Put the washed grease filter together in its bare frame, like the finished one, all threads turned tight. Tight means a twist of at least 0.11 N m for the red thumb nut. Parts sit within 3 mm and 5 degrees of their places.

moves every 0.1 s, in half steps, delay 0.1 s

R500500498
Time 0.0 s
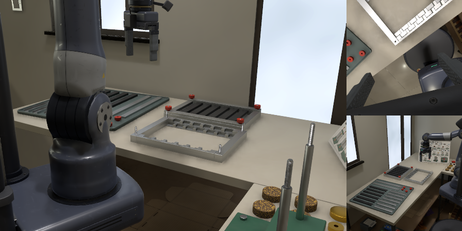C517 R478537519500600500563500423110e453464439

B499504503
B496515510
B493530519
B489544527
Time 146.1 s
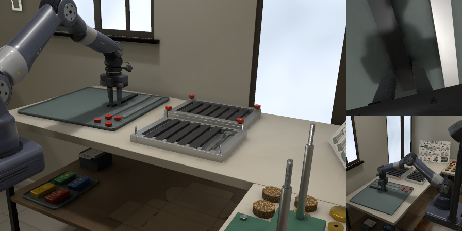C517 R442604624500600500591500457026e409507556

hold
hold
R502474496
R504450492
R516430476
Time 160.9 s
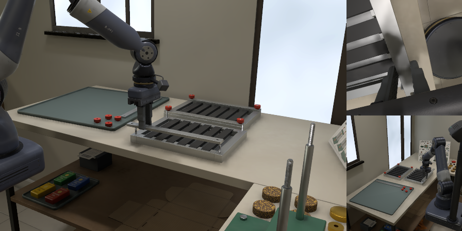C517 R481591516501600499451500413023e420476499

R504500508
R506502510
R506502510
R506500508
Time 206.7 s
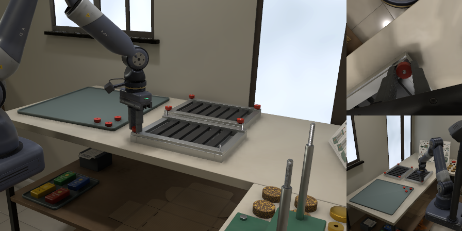C517 R473596526500600500421500562033e420477504

R498500500502394500500
R500500498502394500500
R500498498500396500500
R498498500500396500500
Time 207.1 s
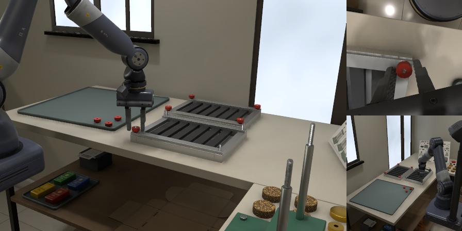C517 R473597526500600500401500489032e419477504

R498500500500394500500
R498500498500394502500
R500500498500394502500
R500498500500396500500
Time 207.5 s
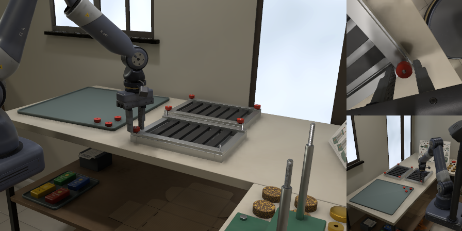C517 R473596526500600500446500416032e419477504

R500498500500396500500
R498500500500394500500
R500500498500396500500
R500500500500396502500
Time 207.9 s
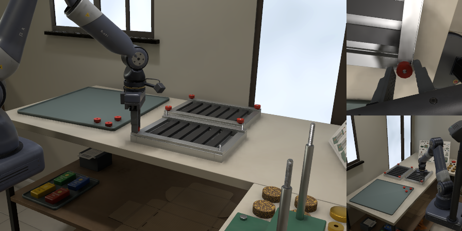C517 R473597526500600500511500401032e419477504

R500498500500396502500
R498500500500394500500
R498498498502408500487
R498498498500478500500
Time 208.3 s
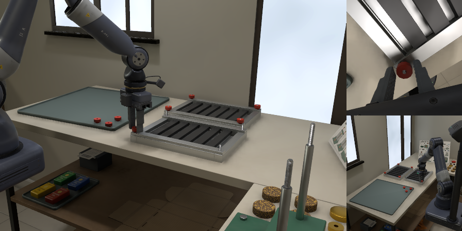C517 R473597526500600500577500436032e419477504

R500500500500552500500
R500500500500588500500
R500500500500596500500
R500500500500596500493
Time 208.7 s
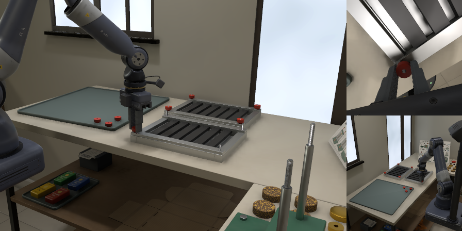C517 R473596526500600500550500413024e419477504

R500500500500596498504
R500500500500596498500
R500500500500596500500
R500500500500594500500
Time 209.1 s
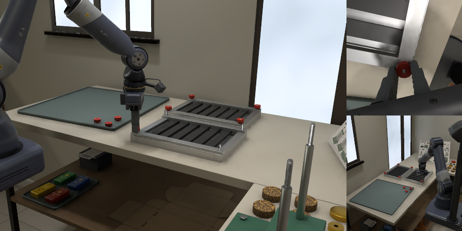C517 R473596526500600500481500402023e419477504

R500500500500588500500
R500500500500556500500
R500500500500522500500
hold
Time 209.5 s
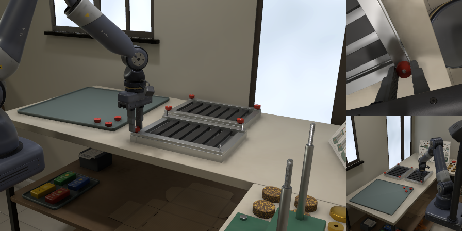C517 R473596526500600500436500423023e419477504

hold
R500500498498538500500
R500500498498572500500
R500500498500566500500
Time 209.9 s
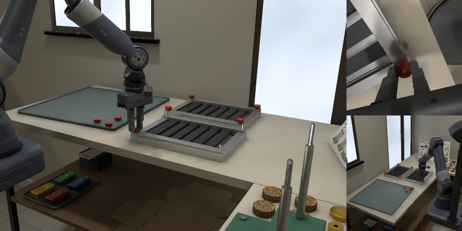C517 R473596526500600500417500444023e419477504

R500500498500544500500
R500498498500532500500
R500498498498528500500
R500498498498528500500
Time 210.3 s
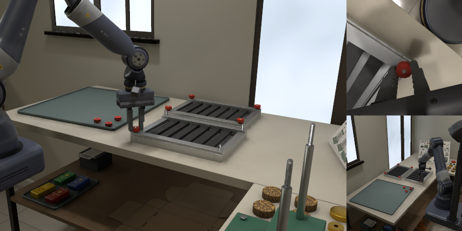C517 R473596526500600500405500469023e419477504

R500498498500528500500
R500498498500528498500
R500498498500528498500
R500498498500530500500
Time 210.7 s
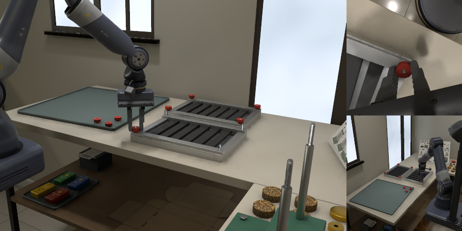C517 R473596526500600500401500486024e419477504

R500500498500528500500
R500500498500522500500
R500500500500494500500
hold
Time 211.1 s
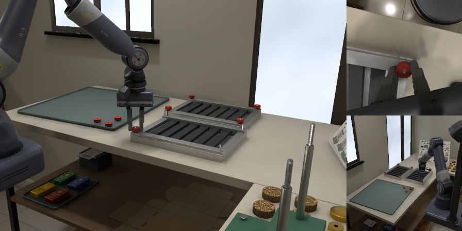C517 R473596526500600500400500502024e420477504

hold
hold
hold
R500500498500510500500
R500500498500518500500
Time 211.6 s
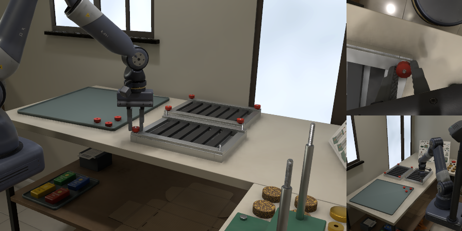C517 R473596526500600500400500500024e420477504

R500500498500514500500
hold
hold
R500500500500502500514
